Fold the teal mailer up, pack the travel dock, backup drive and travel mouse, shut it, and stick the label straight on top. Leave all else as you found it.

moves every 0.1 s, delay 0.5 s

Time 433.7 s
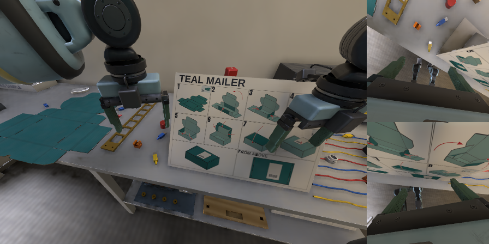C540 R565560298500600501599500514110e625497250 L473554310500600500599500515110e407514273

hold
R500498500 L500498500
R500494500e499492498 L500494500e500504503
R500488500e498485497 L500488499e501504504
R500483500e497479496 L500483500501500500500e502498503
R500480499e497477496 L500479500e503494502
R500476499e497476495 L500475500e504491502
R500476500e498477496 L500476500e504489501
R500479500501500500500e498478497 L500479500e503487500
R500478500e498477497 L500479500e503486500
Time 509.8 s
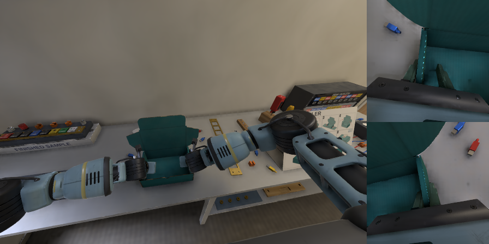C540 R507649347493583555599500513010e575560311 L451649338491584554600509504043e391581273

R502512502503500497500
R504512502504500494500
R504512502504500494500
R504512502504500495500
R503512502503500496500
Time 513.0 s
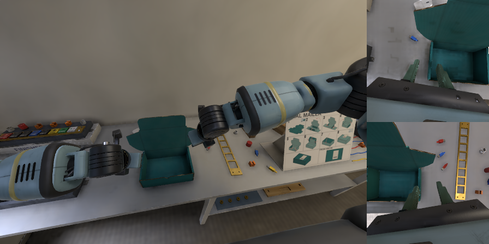C540 R519597339495590544592487538044e593523302 L446611323491583555600508504043e378563268

R538470506495490498500e531500478 L500500500
R546485514495491498500
R549497519496490498500
R549504521496490499500
R549506521496490499500e520515487
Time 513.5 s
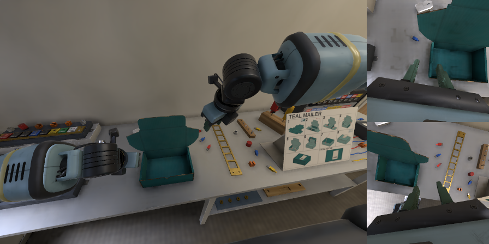C540 R529571335493593535583486555044e606514291 L446610323491583555600508504043e378562267

R549506521496490498500
R549505521496490498500
R549506521496490499500
R550506521496490499500
R550506521496490499500e503506499
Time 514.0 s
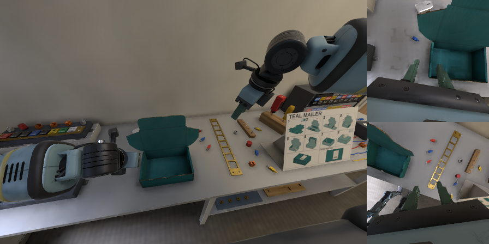C540 R555568343489596525571490570044e621521282 L445610322491583555600508504043e377562267

R549505522497490500500e500503501
R548505522497490500500e496502506
R548507520496490500500
R542504518497491500500
R533504515498493500500
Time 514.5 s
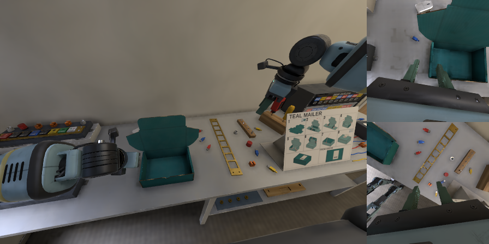C540 R582571354487598515557495582044e626528279 L445610323491583555600508504043e377562267

R518502509
R506500503500499499500
hold
hold
hold
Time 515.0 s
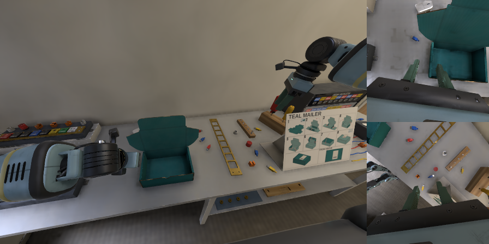C540 R606574364483598507542501591044e622530284 L445610323491583554600508504043e377562267

hold
L500500499
hold
hold
L501500500
hold
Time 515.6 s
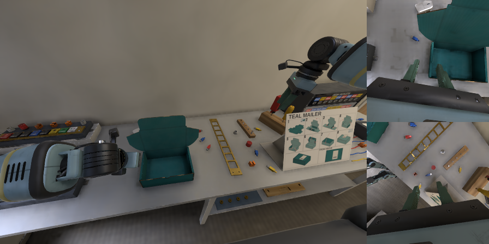C540 R608574365484599506541501591044e621530285 L445610323491583554600508504043e377562267

hold
hold
B500498500
B500496500
B500494500
R501501500 B500492501
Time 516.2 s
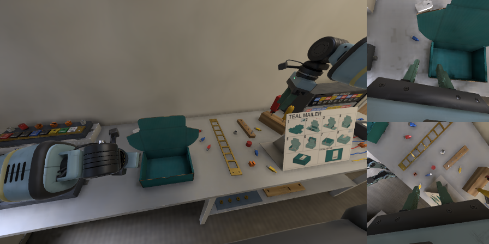C540 R608574365484599506541501591044e621530285 L446610322491583554600508504043e377562267

B500490501
B501489502
B501487502
B501485502
L500500500 B500482502
B500481502
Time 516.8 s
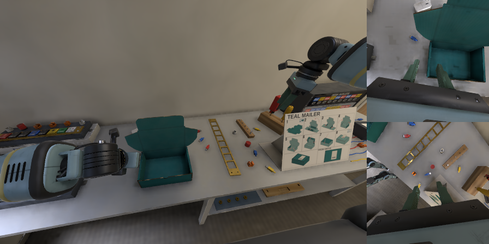C540 R608574365484599506541501591044e622530285 L446610323491583554600508504043e378562268

B501479502
B501478502
B501476503
B501474503
B501473503
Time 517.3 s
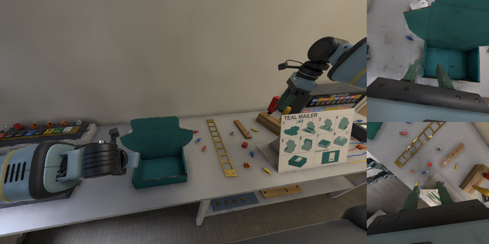C540 R608574365484599506541501591044e622530285 L446610322491583554600508504043e379562267

B501472504
B501470504
B501469504
B501468504
B501466504
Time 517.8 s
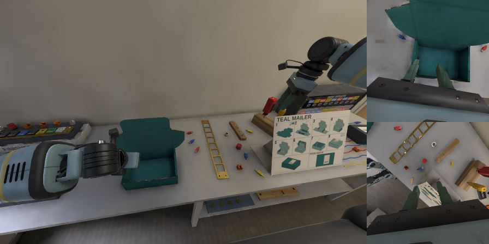C540 R608574365484599506541501591044e623530286 L446610323491583554600508504043e379562268

B501465504
B501464504
B502463504
B502463504
B501462505
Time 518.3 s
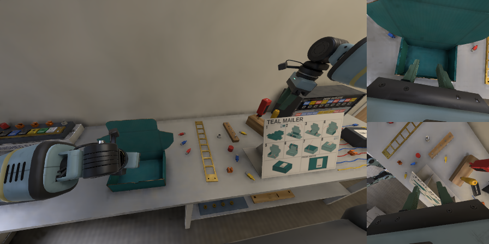C540 R608574365484599506541501591044e623530286 L446610322491583554600508504043e379562268

B501461505
B501460505
B502460504
B502460505
B502460505
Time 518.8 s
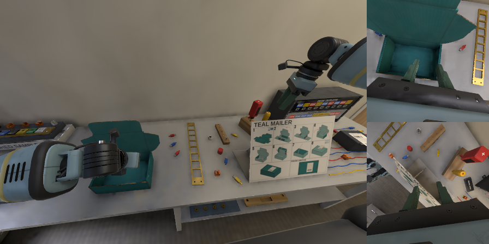C540 R608574365484599506541501591044e623530286 L446610322491583554600508504043e379562267

B501459505
B501459505
B501459505
B502459505
B502459505
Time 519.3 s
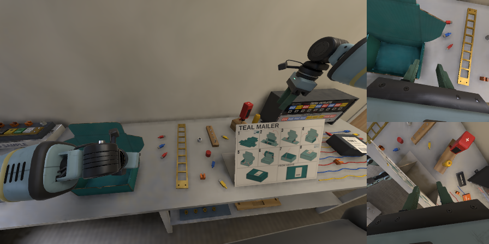C540 R608574365484599506541501591044e623530286 L446610322491583554600508504043e379562267

B502459505
B501460504
B501461504
B501461505
B502461505
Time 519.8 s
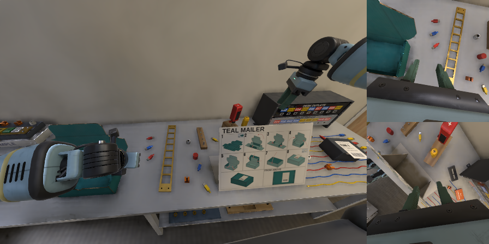C540 R608574365484599506541501591044e623530286 L446610323491583555600508504043e379562268

B502462505
B501463504
B501464504
B501466504
B501467504
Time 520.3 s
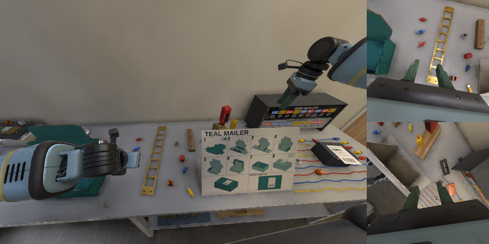C540 R608574365484599506541501591044e623530286 L446610323491583555600508504043e379562268

B501467504
B501468504
B501470504
B501471503
B501473503
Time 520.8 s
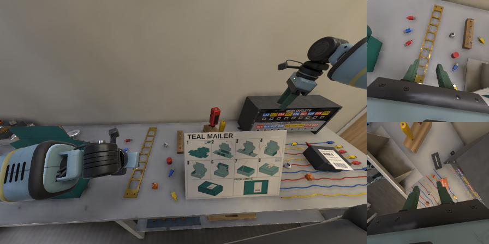C540 R608574365484599506541501591044e623530286 L446610323491583555600508504043e379562268

B501474503
B501476503
B501477503
B501479503
B501481502
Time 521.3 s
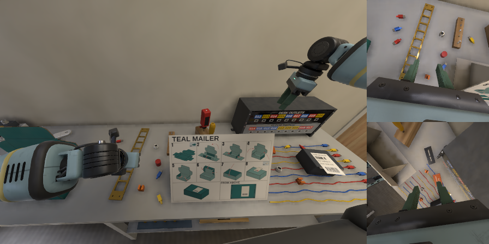C540 R608574365484599506541501591044e622530286 L446610322491583554600508504043e379562267

B501483502
B500484502
B500486502
B500488501
B501490501
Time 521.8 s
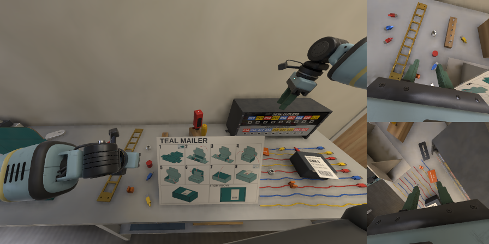C540 R608574365484599506541501591044e622530285 L446610322491583554600508504043e378562267

B501492501
B500494501
B500496500
hold
hold
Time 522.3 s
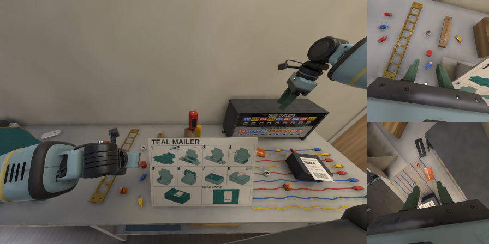C540 R607574365484599506541501591044e621530285 L445610322491583554600508504043e378562267

hold
hold
hold
hold
R499516499500500500532
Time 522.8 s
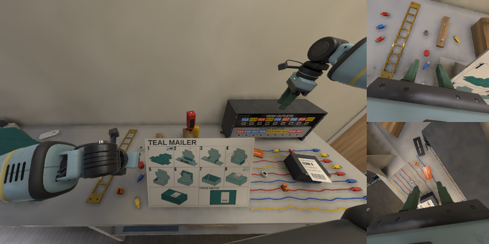C540 R607574365484599506541501591044e621530285 L445610323491583555600508504043e377562267

R498533499
R499545498500499500500
R499548498
R498551498e504516499
R498551498e502514500
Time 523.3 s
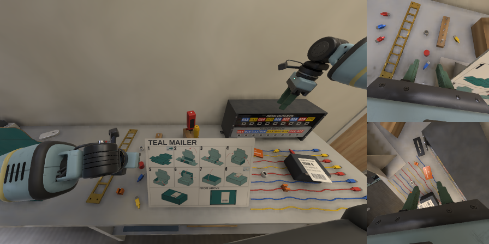C540 R607574365484599507541500591044e622531285 L446610323491583554600508504043e377562267

R498551498500499501500e501517500
R498551498e499518502
R498552498e497518504
R498550498501499500500e496518505
R498548498e495519505
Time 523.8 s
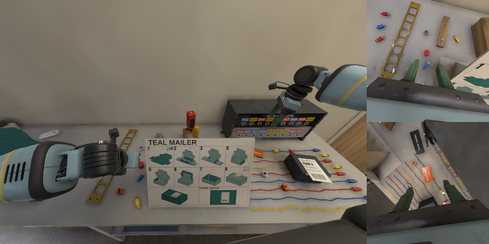C540 R607599364485599506540500591076e624540284 L446610322491583554600508504043e377562267

R498544498e494518506
R498537498
R499527499
R500514500
hold
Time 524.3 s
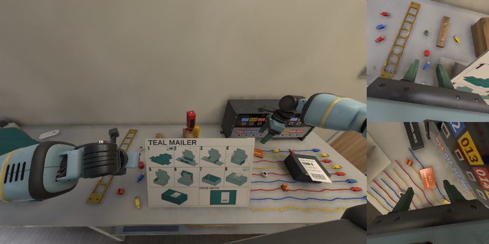C540 R606627363484598506539500592076e622550287 L446610323491583554600508504043e377562267

hold
hold
hold
hold
R499499501
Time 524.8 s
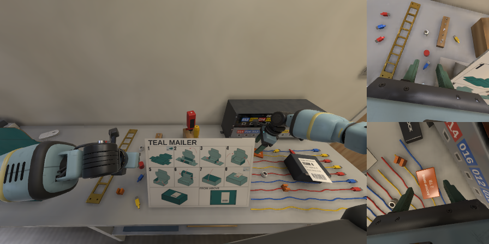C540 R605642362484598507539500592076e620556288 L446610322491583555600508504043e377562267

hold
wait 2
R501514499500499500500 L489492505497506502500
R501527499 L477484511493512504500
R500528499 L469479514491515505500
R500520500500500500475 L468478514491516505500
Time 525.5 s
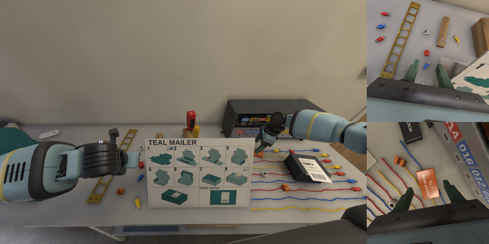C540 R605641362484598507539500592076e620556289 L446610322491583554600508504043e377562267

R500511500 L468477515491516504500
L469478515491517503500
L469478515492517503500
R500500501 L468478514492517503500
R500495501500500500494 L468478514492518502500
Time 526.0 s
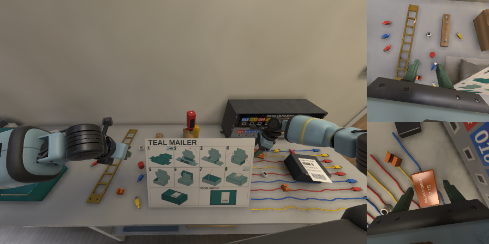C540 R605652362484598506538500593070e617562290 L434602328496589546598513483043e371554261

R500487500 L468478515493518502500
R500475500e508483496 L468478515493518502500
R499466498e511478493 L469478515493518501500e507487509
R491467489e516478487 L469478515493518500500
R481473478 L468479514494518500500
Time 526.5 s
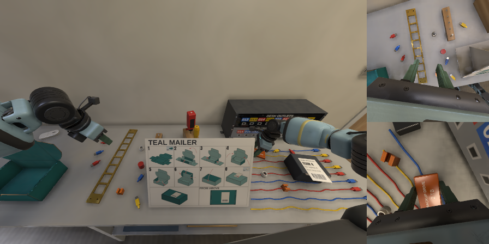C540 R605652362484599506538500593056e617562290 L417590335504595531586512451043e368548258

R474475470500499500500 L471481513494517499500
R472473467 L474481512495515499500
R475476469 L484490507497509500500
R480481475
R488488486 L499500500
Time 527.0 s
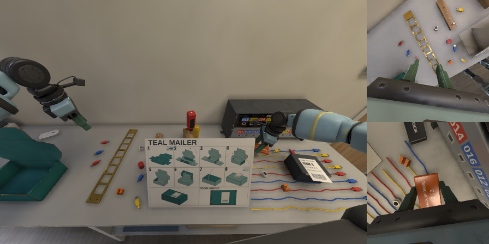C540 R601637357484598507538500592056e624552285 L400578343512598515565504424043e372542262

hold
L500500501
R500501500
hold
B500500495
